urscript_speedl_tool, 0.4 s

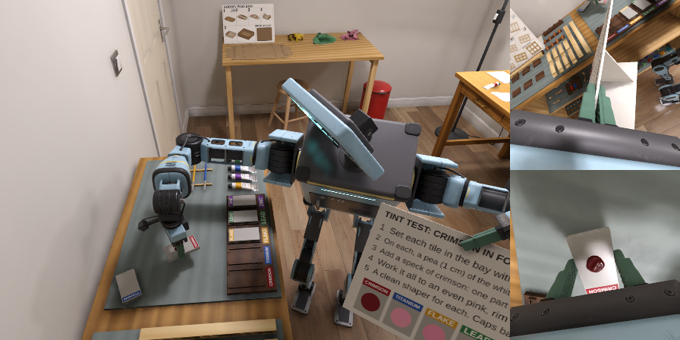R -263 893 710, -1 100 0, -50 0 87, 58. L 464 605 484, -77 64 7, 47 49 73, 3. Base. Camera 972, -1 63 78, 100 1 0

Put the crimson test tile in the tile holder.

speedl(in_tool([-0.090, -0.109, -0.002, 0.00, 0.00, -1.49]), a=5) # right
rq_move(135) # right
speedl(in_tool([0.000, 0.000, 0.000, 0.00, 0.00, 0.00]), a=5) # left
rq_move(246) # left
set_base([0.000, 0.000, 0.000])
